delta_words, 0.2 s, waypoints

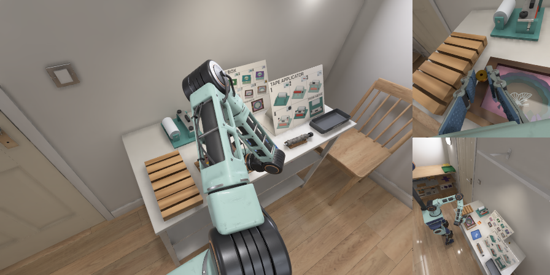R 21 672 495, -73 57 38, 46 0 89, 24. Base. Head -29 46. Camera 768, 0 72 70, 100 0 0

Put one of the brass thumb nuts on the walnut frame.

R down 4 tipaway 0 close 12 B500500500
